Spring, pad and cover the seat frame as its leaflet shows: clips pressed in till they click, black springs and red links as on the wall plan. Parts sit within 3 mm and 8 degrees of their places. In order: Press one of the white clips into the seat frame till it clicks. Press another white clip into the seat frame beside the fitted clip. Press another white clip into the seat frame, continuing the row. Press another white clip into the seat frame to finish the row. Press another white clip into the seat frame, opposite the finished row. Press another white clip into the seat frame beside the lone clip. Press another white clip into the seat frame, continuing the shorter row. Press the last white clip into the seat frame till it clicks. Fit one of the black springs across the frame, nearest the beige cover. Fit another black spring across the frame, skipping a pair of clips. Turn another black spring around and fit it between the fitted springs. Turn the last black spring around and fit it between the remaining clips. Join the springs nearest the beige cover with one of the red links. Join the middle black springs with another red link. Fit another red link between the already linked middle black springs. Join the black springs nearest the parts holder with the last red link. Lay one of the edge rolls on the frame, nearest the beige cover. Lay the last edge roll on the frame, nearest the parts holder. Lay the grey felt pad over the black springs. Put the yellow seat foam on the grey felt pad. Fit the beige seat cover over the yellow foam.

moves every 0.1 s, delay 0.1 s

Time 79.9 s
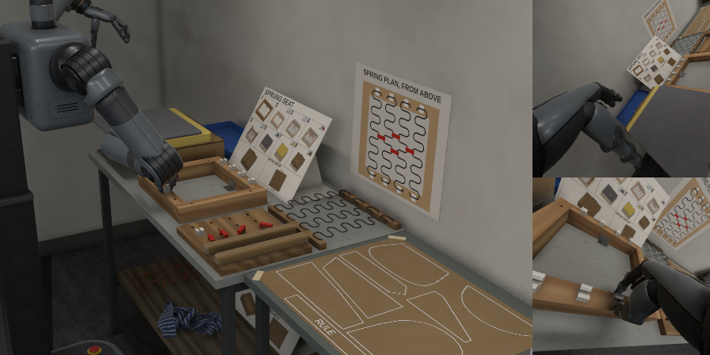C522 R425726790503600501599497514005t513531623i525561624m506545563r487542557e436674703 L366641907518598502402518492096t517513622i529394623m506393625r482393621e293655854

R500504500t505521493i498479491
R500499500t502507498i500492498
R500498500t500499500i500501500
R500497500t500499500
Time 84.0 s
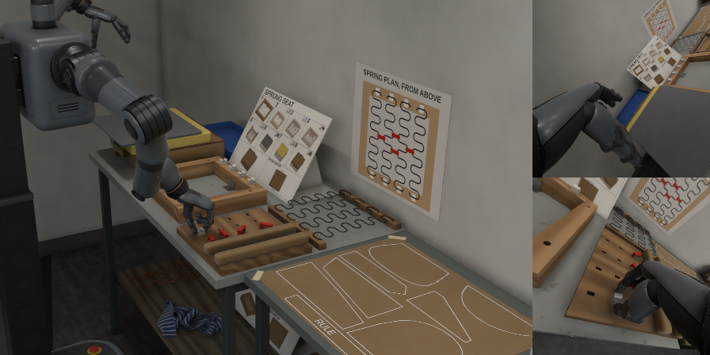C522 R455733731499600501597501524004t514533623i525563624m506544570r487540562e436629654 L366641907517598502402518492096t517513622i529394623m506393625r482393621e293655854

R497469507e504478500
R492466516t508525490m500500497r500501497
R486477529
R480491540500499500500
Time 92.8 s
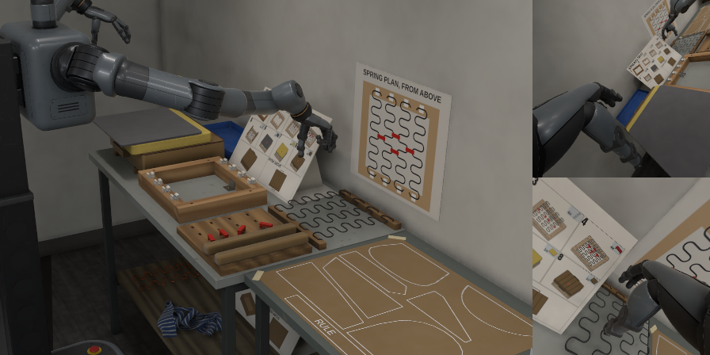C522 R539696791501600502586498550080t517499624i528595624m506595625r487540567e464632706 L366642907517598502402518492096t517513622i529394623m506393625r482393621e293655853

R500521500e500520500 L500521500e501520500
R500526500e499523501 L500526500e499523498
R500526500e499524500 L500526500e499523498
R500521500e500521500 L500521500e500521500
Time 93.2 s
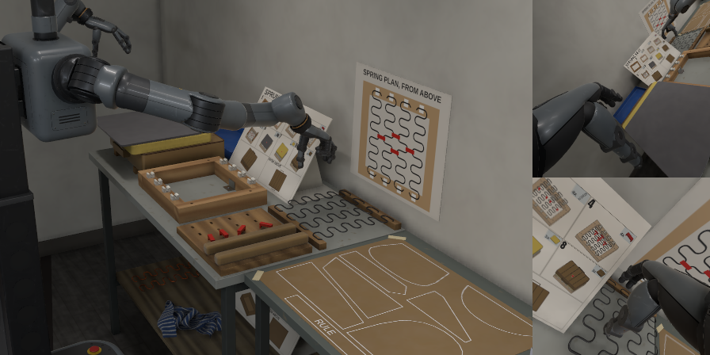C522 R539706791501600502586498550080t517499624i528595624m506595625r487540567e463641706 L366652907517598502402517492096t517513622i529394623m506393625r482393621e293663853

R500520499e500521500 L500520499e501521501
R500520499e500521499 L500520499e501521501
R500522500e500521500 L500521500e500521500
R500521500e500521500 L500520500e500520501
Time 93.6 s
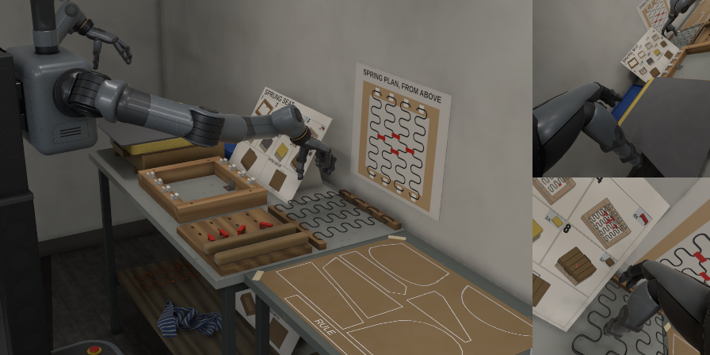C522 R539715791501600502586498550080t517499624i528595624m506595625r487540567e463650706 L366661907517598502402518492096t517513622i529394623m506393625r482393621e294672853

R500520500e500521500 L500521500e500521500
R500518500e500520499 L499519500e501520501
R500513500e501516498 L499513500e501516503
Re500508498 L500505500
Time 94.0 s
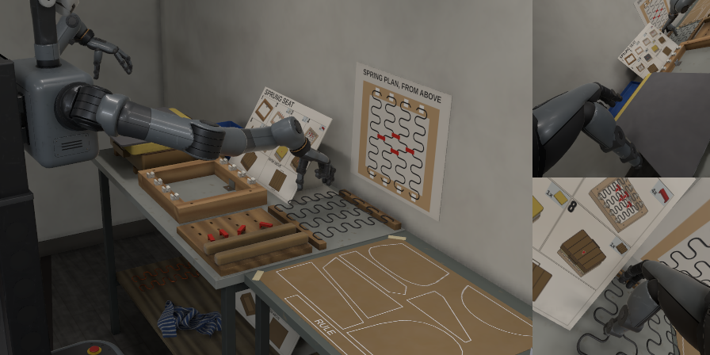C522 R539724791501600502586498550080t517499624i528595624m506595625r487540567e463659706 L366669907517598502402517492096t517513622i529394623m506393625r482393621e294682853

hold
hold
hold
R500501500
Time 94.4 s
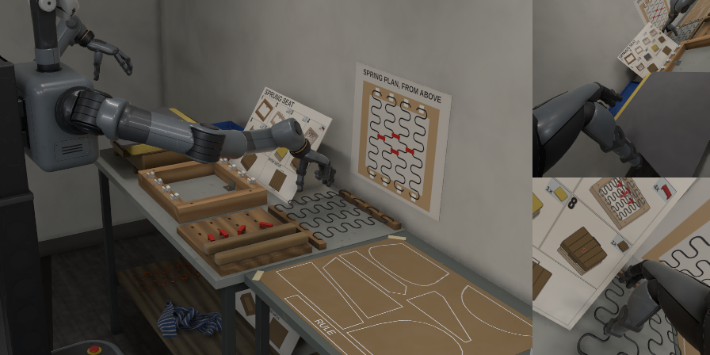C522 R539724791502600502586498550080t517499624i528595624m506595625r487540567e464661706 L366670907517598502402518492096t517513622i529394623m506393625r482393621e294683854

R500502500
R500508500
R501515500501500500500
R501519499
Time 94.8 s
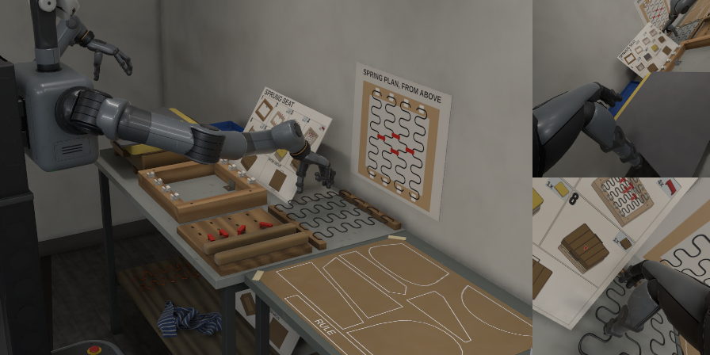C522 R539726791501600502586498550080t517499624i528595624m506595625r487540567e463662706 L366670907517598502402518492096t517513622i529394623m506393625r482393621e294683854

R500519499
R500516500
R500511500500499500500
R500506500
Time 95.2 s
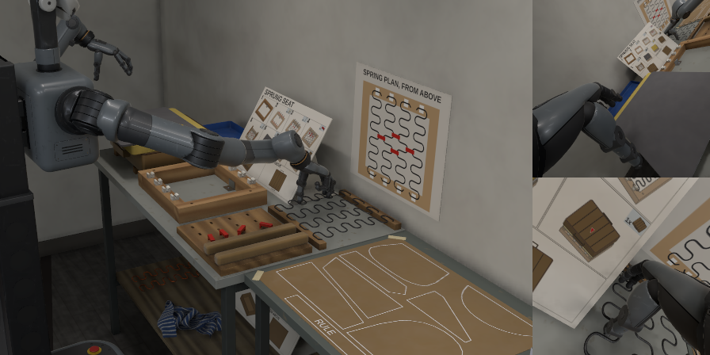C522 R539733791501600503586498550080t517499624i528595624m506595625r487540567e463665708 L366670907517598502402517492096t517513622i529394623m506393625r482393621e294683854

R500503500500500500500
hold
hold
Rt500503500i500496500m500497500
Rt500505500i499494500m500495500
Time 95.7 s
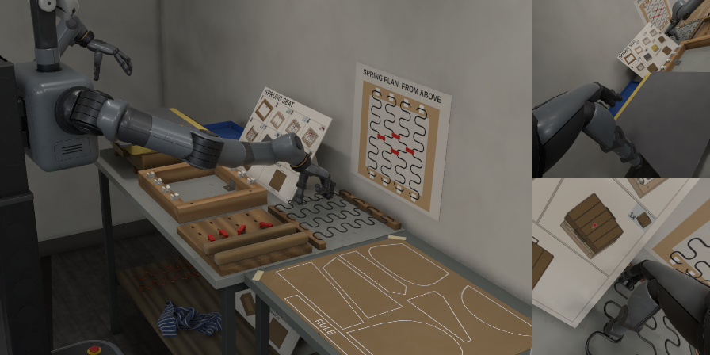C522 R539735791501600503586498551080t517499624i528595624m506594625r487540567e462666708 L366670907517598502402518492096t517513622i529394623m506393625r482393621e294683854

hold
Rt500501500i500498500m500500499
Rt500504501i500497501m500499500r500500499
Rt500509501i500496501m500497500r500500497
Rt501511501i500495501m500495500
Ri500495500m500496500r500500497
